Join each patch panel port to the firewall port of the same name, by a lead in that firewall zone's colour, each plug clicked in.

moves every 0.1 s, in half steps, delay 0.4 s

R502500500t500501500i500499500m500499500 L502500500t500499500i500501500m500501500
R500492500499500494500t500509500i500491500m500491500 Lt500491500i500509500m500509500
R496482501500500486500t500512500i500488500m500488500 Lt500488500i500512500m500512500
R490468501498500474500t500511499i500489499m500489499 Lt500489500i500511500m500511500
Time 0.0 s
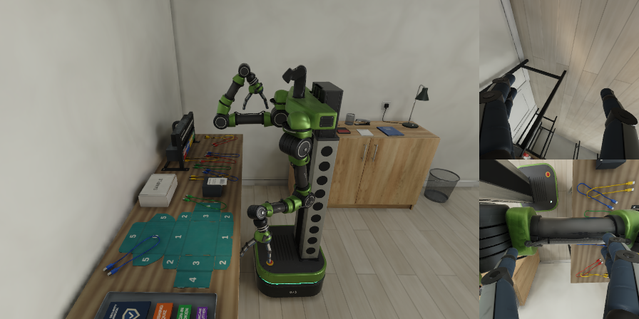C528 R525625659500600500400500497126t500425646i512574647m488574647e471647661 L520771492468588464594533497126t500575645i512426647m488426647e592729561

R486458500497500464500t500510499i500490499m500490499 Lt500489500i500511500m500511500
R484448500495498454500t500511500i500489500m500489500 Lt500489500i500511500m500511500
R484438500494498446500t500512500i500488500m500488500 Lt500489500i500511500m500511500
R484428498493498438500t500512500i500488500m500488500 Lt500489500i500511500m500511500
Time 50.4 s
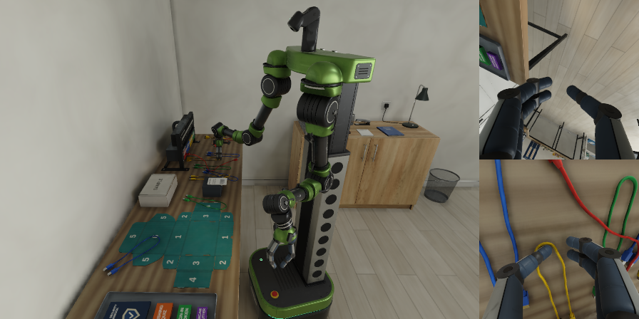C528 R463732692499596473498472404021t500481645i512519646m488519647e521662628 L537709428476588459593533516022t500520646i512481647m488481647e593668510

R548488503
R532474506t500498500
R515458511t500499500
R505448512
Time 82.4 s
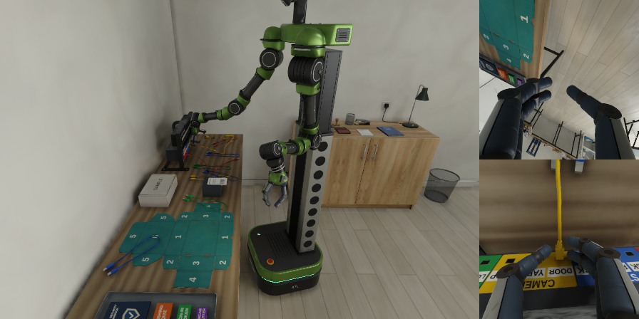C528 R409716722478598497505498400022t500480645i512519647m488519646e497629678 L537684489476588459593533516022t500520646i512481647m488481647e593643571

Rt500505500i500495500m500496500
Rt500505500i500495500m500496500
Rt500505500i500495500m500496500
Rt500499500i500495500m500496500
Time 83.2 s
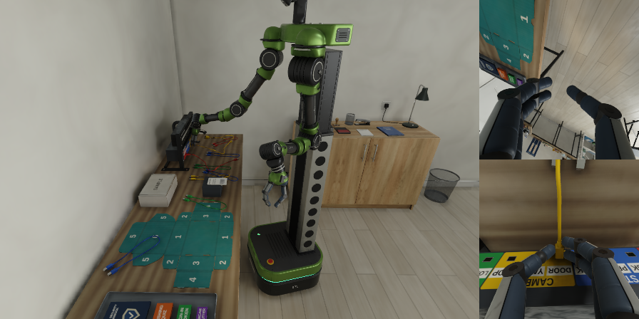C528 R409716722475597499504500400010t500486646i512512647m488514647e499631676 L537684489476588459593533516022t500520646i512481647m488481647e593643571

hold
R500496498
R496496500i500490496
R492496500
R490496499500500500500
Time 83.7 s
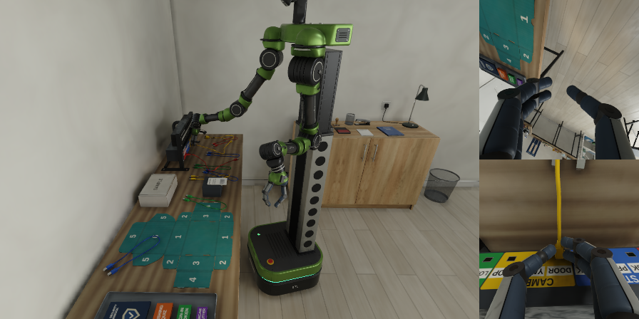C528 R409716722475597499504500400007t500487645i512511647m488512646e499631676 L537684489476588459593533516022t500520646i512481647m488481647e593643571

R488496499
R484496499
R482496499
R480496499
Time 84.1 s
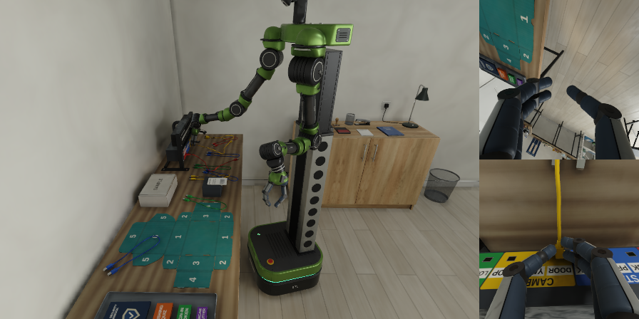C528 R409716722476597499504500400007t500487645i512511646m488512646e499631676 L537684489476588459593533516022t500520646i512481647m488481647e593643571

R480496499
R478496499
R478496499
R478496499
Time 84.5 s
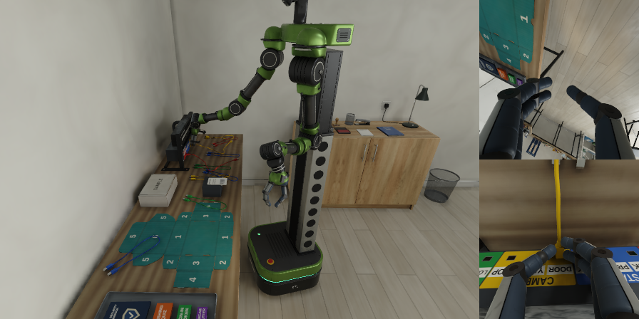C528 R408716722477597499504500400007t500488645i512511646m488512646e497629677 L537684489476588459593533516022t500520646i512481647m488481647e593643571

hold
hold
hold
R492496500
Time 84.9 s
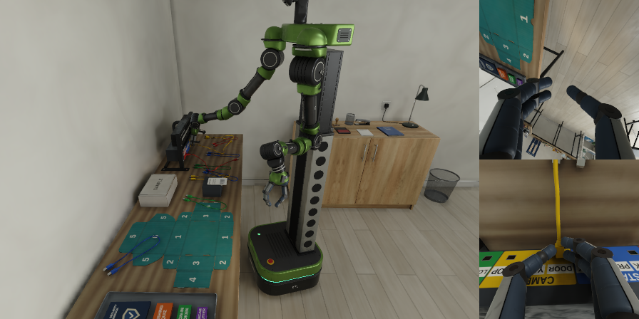C528 R408716722477597499504500400007t500488645i512511646m488513646e495628677 L538684489476588459593533516022t500520646i512481647m488481647e593643571

R502496498
Rt500508497i500495498m500494498
Rt500499499i500502499m500501499
R500496496t500493500i500508500m500506500
Rt500493500i500509500m500507500
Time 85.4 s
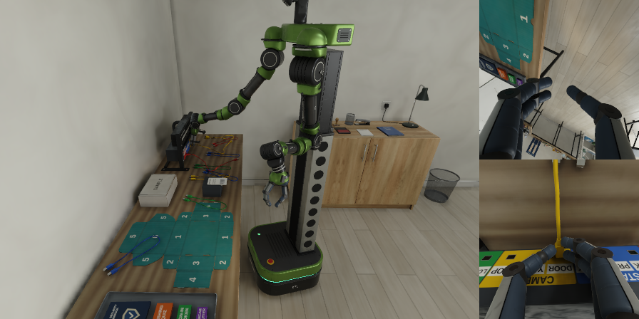C528 R408716722477597499504500400007t500488645i512511646m488513646e495628677 L538684489476588459593533516022t500520646i512481647m488481647e593643571

Rt500494501i500508501m500506501
Ri500503500m500505501
Rt500499500
Rm500501501
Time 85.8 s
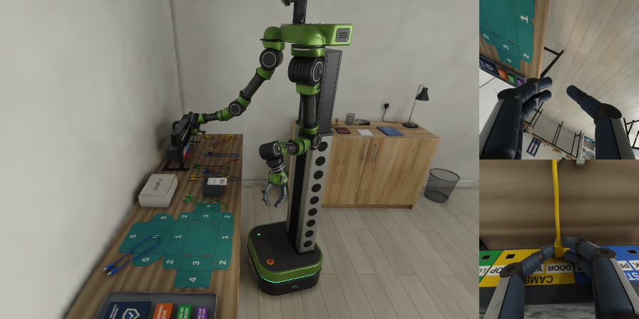C528 R407716722476597499504500400015t500483645i512515646m488515646e497630677 L537684489476588459593533516022t500520646i512481647m488481647e593643571

R502498500t500501500m500499500
hold
R502498500
hold
R508488500
